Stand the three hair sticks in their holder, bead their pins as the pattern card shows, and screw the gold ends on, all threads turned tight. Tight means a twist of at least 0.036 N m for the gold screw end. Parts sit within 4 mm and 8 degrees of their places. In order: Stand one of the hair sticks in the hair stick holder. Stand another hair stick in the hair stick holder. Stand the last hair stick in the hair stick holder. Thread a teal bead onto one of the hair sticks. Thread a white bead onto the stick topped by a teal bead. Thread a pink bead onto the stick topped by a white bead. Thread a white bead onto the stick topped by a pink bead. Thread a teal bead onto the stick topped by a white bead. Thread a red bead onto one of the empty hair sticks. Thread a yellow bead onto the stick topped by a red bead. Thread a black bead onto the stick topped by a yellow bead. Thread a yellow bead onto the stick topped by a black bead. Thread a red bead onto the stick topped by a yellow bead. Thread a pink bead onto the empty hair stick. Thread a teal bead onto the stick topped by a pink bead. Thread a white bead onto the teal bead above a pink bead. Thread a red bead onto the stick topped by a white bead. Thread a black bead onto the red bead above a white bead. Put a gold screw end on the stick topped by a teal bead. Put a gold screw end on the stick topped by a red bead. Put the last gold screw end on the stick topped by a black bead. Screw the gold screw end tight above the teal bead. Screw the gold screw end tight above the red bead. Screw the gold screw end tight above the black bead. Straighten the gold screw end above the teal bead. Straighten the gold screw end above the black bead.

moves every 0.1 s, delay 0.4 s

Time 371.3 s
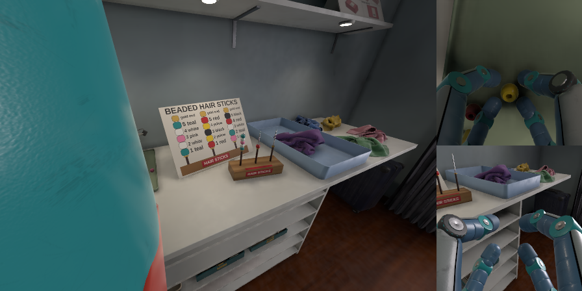C528 R556564253543500590564571469029t500478623i522500623m500521623r478500623e550547137 L395598400498600504600502498027t500520624i520500624m500480624r481500623e409513334 E558528

Lt500494499i494500499m500505499r506500499
Lt500497498i496500498m500505497r504500498
L500500500t500494496i492500495m500510494r508500495
L500499500
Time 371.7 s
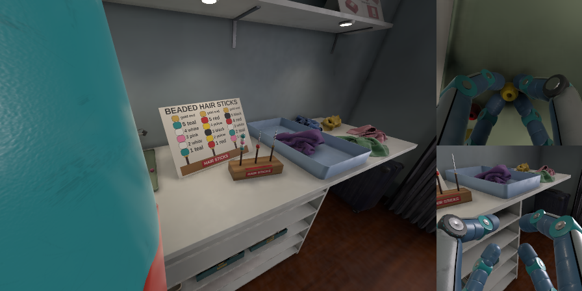C528 R556564253543500590564571469029t500478623i522500623m500521623r478500623e550547137 L395598400498600504600502498015t500514624i514500624m500486624r485500623e409513334 E558528

L500485501m500509496
L500468500r507500497
L499454499e471478487
L500448499500499500500e474476489
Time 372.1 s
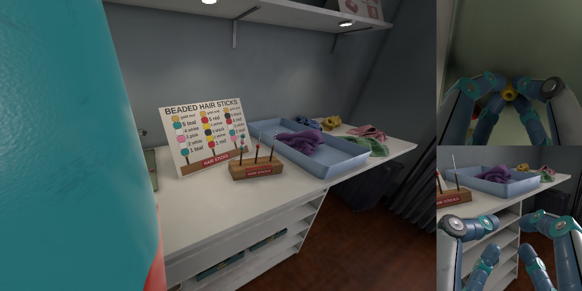C528 R556564253543500590564571469029t500478623i522500623m500521623r478500623e550547137 L395598400498600504600502498012t500512624i513500624m500487624r487500624e409513334 E558528

L500444500
L501443500500499500500
L501444499
L501445498499499499500
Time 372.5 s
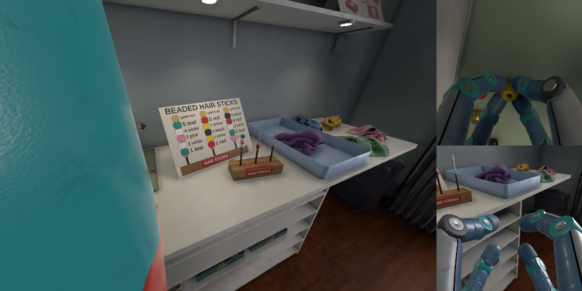C528 R556564253543500590564571469029t500478623i522500623m500521623r478500623e550547137 L395586400498600505600502498012t500512623i512500623m500487624r487500623e401507330 E558528

L507448492499498499500
L516453484499497500500e485479485
L525467473499496500500e485493481
L532483466499496500500e487508478
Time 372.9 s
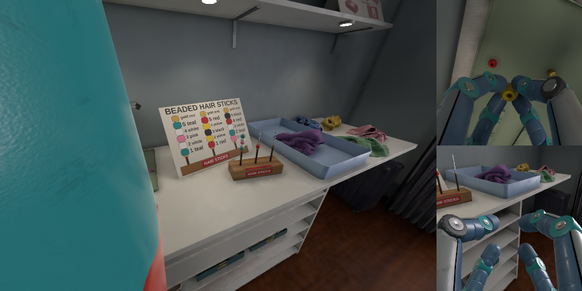C528 R556564253543500590564571469029t500478623i522500623m500521623r478500623e550547137 L396563400498600505600502499012t500512623i512500623m500487624r487500623e392493327 E558528

L536493462499496500500e490518478
L537498461500495499500e493522480
L540499462500495499500e496518485
L542499466499496499500e500511494
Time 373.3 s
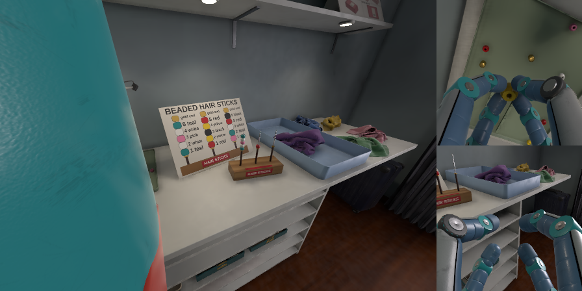C528 R556564253543500590564571469029t500478623i522500623m500521623r478500623e550547137 L402544393498600504600502504012t500512623i512500623m500487624r487500623e386485322 E558528

L547499473499496500500e505508505
L550499481499495500500e509500517
L553499490499495499500e515494528
L555499498499495499500e522495535
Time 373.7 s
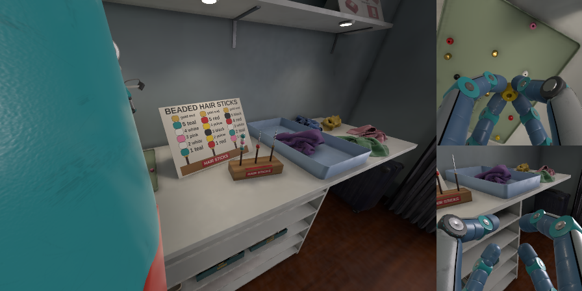C528 R556564253543500590564571469029t500478623i522500623m500521623r478500623e550547137 L418542377498600504599501511012t500512623i512500623m500487624r487500623e382492313 E558528

L555499503499495499500
L554499504500495499500i494500497r508500496
L554498504500495499500
L554498505500495499500
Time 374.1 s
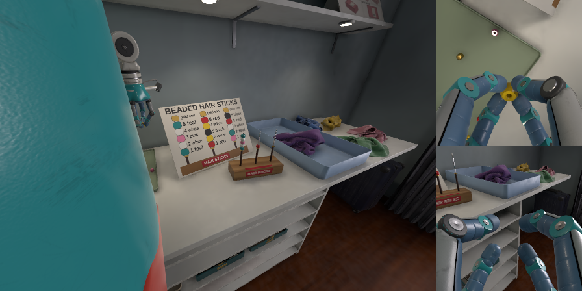C528 R556564253543500590564571469029t500478623i522500623m500521623r478500623e550547137 L439542368498600503599501517012t500512623i512500623m500487624r487500623e386493320 E558528

L554498505500495499500e541500532
L554498504499495499500e544508528
L554498504499495499500e546513524
L554498505500495499500e548516520
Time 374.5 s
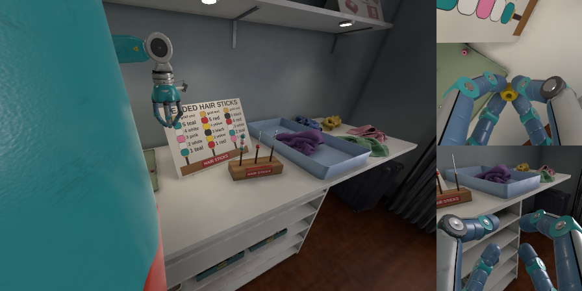C528 R556564253543500590564571469029t500478623i522500623m500521623r478500623e550547137 L463542369498600502597501524011t500512623i513500623m500487624r487500623e400491336 E558528

L555498504500495499500
L556498504500496499500e552509515
L555498504500496499500e553505512
L554498504500495499500
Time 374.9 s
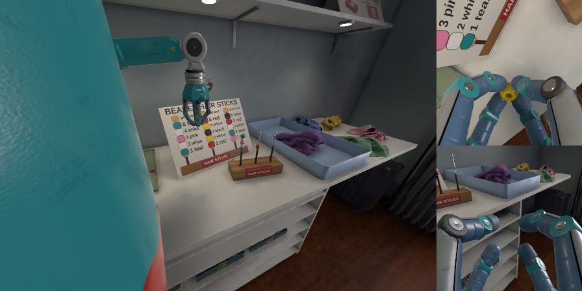C528 R556564253543500590564571469029t500478623i522500623m500521623r478500623e550547137 L486542371498600501595501531011t500512623i513500623m500487624r487500623e419493349 E558528

L554499504500495499500
L554498504500495499500
L551498504500496499500
L545498503500496499500
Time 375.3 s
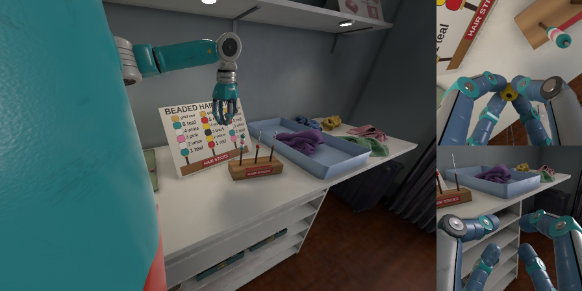C528 R556564253543500590564571469029t500478623i522500623m500521623r478500623e550547137 L510542373499600501593501538011t500512623i513500623m500487624r487500623e441497355 E558528

L529499502
L510499500
hold
L498498500
